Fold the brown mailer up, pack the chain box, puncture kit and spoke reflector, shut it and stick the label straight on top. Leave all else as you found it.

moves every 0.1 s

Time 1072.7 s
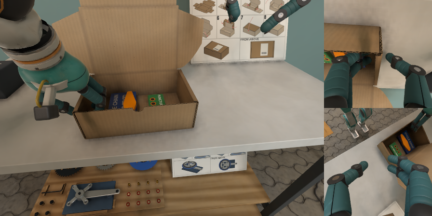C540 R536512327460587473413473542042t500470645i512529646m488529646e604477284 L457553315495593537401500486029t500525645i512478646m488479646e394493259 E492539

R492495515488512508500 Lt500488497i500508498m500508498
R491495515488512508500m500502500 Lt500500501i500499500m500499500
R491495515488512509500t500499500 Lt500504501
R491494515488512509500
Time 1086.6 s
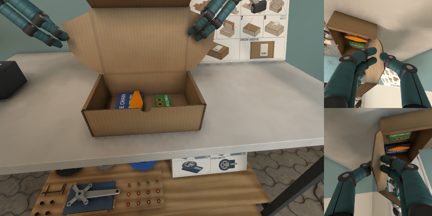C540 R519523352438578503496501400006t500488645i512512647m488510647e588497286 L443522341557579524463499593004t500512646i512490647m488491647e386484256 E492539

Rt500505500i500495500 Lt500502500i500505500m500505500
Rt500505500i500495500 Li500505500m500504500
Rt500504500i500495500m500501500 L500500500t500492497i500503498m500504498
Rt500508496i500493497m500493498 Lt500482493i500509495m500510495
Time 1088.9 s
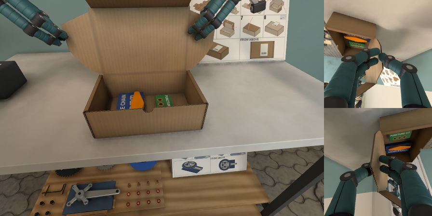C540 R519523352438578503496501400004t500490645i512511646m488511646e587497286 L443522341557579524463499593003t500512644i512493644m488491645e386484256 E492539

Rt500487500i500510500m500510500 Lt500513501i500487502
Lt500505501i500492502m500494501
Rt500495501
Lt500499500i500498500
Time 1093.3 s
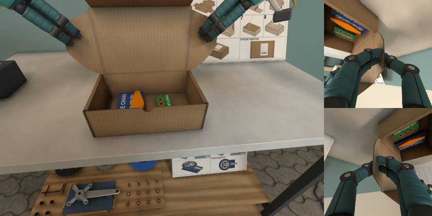C540 R524523346444576533449500414000t500491645i512504645m488507647e603505274 L451522338546575547429500570000t500513644i512501643m488496647e380484250 E492539

R497500492502519502500 L506501493502481499500
R496500492501519502500 L506501494502481499500
R495500493501520502500 L506501495501481499500
R494500493501520502500 L507501495501481498500
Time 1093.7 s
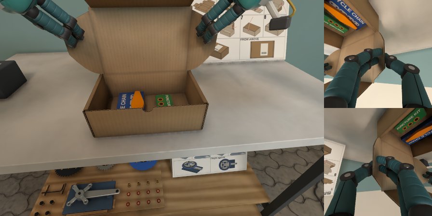C540 R523523343454574550427501432000t500491645i512504644m488507647e603509271 L454522335532574559413499548000t500513644i512501643m488496647e380486249 E492539

R493500493502520502500i500486493m500477487 L508501496502481498500i500510495m500524486
R492500493502520502500e482515500 L509501496502481499500
R491500494502519502500e478515502 L510501497502481500500
R490500494502519501500 L511501498502480500500
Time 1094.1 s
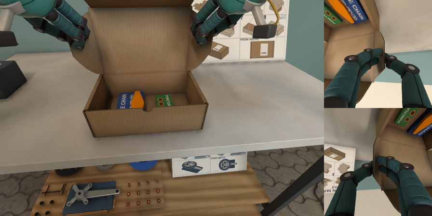C540 R520523340469572562411500455000t500491645i512504644m488507647e597514271 L457522333516572568403499523000t500513644i512501643m488496647e385491253 E492539

R488500495502520501500 L512501498502480499500
R487499495502520501500 L512500499503481499500
R487499495502519501500 L513500499502482500500
R488500496502517500500 L512499500502484500500
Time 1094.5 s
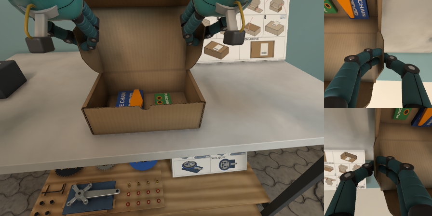C540 R517523339485570570402500479000t500491645i512504644m488507647e585518274 L460522333499570571400500498000t500513644i512501643m488497647e396496260 E492539

R489500498502514500500 L511499500502486500500
R493500498501508500500 L508500500501492500500
R497500499 L504500500t500479489i500512494
hold
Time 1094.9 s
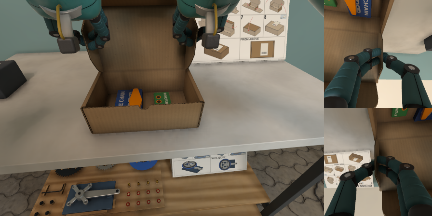C540 R514523338497569572400500496000t500491645i512504645m488506647e578519275 L463522332487569571402500482000t500513644i512500644m488498646e403498263 E492539

R498500500500500500500 L501500500500500500500
hold
hold
R499504495508498500500 L499503498506502501500
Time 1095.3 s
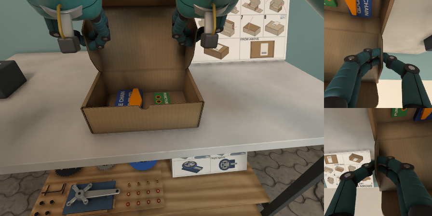C540 R514523338498569572400500497000t500491645i512505645m488506647e577519276 L464522332487569571402500482000t500513644i512500644m488499646e403498263 E492539

R499509490515497500500 L498507495511505502500
R500512486518497500500 L497509492514506502500
R500512486520496501500 L498508492516506502500
R501515487520495500500 L499509492516505503500i500513492m500520487
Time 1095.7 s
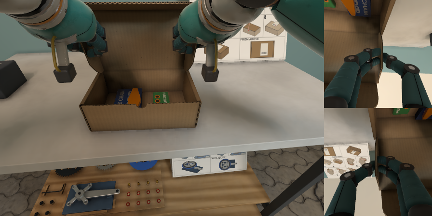C540 R514527334494549587400500493000t500491645i512505645m488505647e585525267 L463525330491555583401501489000t500513644i512500644m488499646e397502257 E492539

R501517487519495500500 L499510491516505503500
R501515488517496500500 L499510490516505503500
R501514489515496499500 L499510490516504503500
R500510493510497499500 L500509491514503502500
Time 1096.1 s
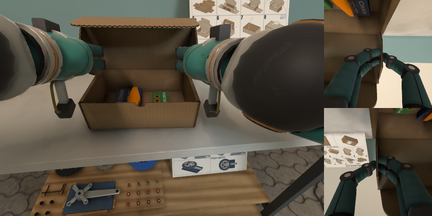C540 R514531329489527596401503487000t500491645i512505645m488505646e593529257 L462530326495534594400498496000t500513644i512499643m488499646e393508249 E492539

L501507493512503502500e496508489
L501504496
hold
hold
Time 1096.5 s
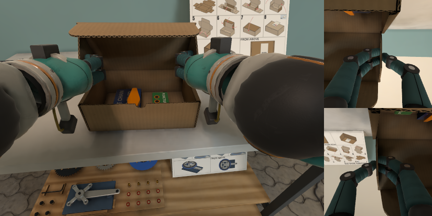C540 R514533328487524596401503486000t500491645i512505645m488505646e594529255 L462531324497524597400497498000t500513644i512499644m488500646e392511246 E492539

hold
L499500499501501500500t500484493i500511495m500515492
Lt500494498i500504499m500505498
L498499499t500501500i500499500m500499500
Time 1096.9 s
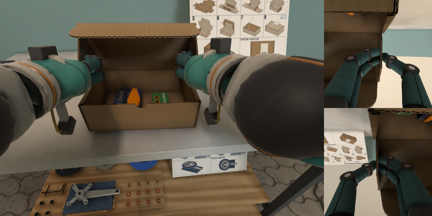C540 R514533328487524596401504486000t500491645i512505645m488505646e594529255 L462532324498524597400497499000t500514645i512499644m488499646e392510245 E492539

L498498498500501501500t500502500i500498500m500498500
L498498498t500502499i500497499m500497499
L498497496t500499499i500500499m500501499
L495490490497500500500t500503500i500495500m500496500
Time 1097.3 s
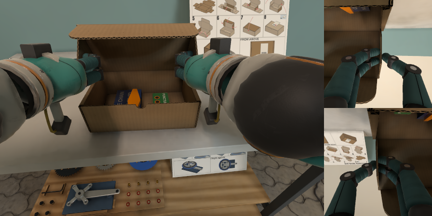C540 R514533328487524596401504486000t500491645i512505645m488505647e594529256 L461530322499524597400496500003t500516644i512496644m488496646e390510245 E492539

L490483485493499499500t500513501i500483502m500485500
L484482487488498499500t500522501i500472502m500468499
L480485491484498499500i500473501m500469498
L479489495481498498500t500509500i500474499m500479499
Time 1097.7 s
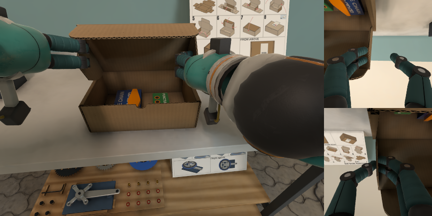C540 R514533328487524596401504486000t500491645i512505645m488505647e594529256 L455524318498539592400497499047t500534645i512471646m488470646e384501244 E492539

L479490496480497498500t500501500i500491500m500494500
L479490496480497498500i500501500m500502501
L481491497481497498500t500505500i500499501m500497501e489468503
L485490498481495497500t500506500
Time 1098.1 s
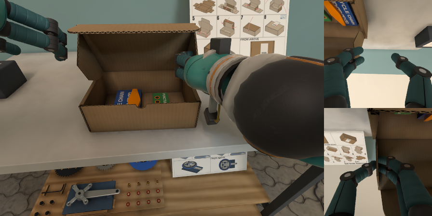C540 R514533328487524596401504486000t500491645i512505645m488505647e594529256 L446521316496563577400499495057t500537645i512462646m488463646e378488245 E492539

L491488500482493497500
L499486501484490496500
L505484503486487495500
L512483504489485496500
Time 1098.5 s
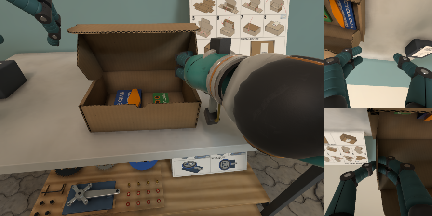C540 R514533328487524596401504486000t500491645i512505645m488505647e594529256 L445514316490582557402503478065t500542645i512459647m488459647e382481252 E492539

L516483505490484496500
L518483506491483496500e528481529
L517483506491483496500e525470526
L517482506492483496500e524466522
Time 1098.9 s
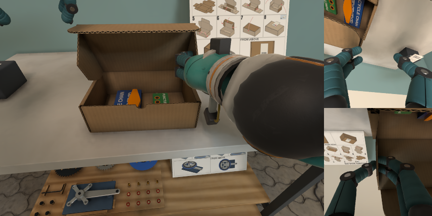C540 R514533328488524596401504486000t500491645i512505645m488505647e594529255 L452508318484588544410504457065t500542645i512459647m488459647e393473265 E492539

L517484506492483496500e523467519
L517482506492483495500e523466516
L516484506491483495500t500499500i500501500m500501500e523468513
L517486506493483495500t500495500i500503500m500503500e522471510
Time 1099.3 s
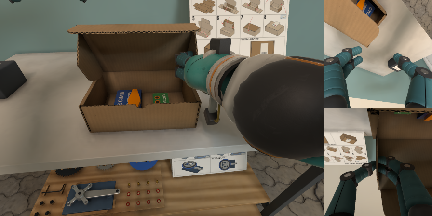C540 R514533328488524596401504486000t500491645i512505645m488505647e594529255 L460500320480595525426502433065t500541645i512459647m488459647e404459272 E492539

L517489506494483494500t500499500i500501500m500501500e520474507
L517494506495483493500t500496500i500503500m500503500e516481506
L517498505497483492500t500501500i500501500m500501500e514492505
L517503505499482491500m500500501e510502505
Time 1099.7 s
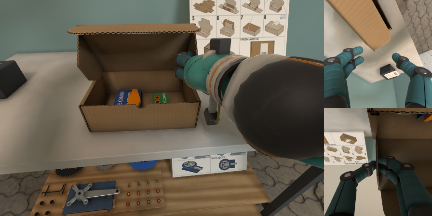C540 R514533328487524596401504486000t500491645i512505645m488505647e593529256 L466499321484598515443503418060t500538645i512461647m488462647e411452275 E492539

L517503505500483491500i500499500m500499500
L516506504499483491500
L516505504500483491500
L516506504500483491500
